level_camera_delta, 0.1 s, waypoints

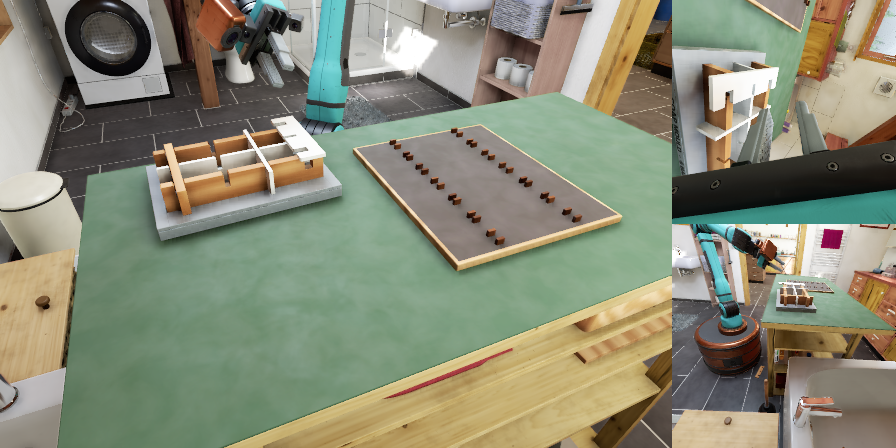R -92 235 716, 40 44 -81, 54 -82 -18, 27. Base. Camera 1253, 0 62 79, 100 0 0

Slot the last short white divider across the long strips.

R515502486514491538500 B500500500
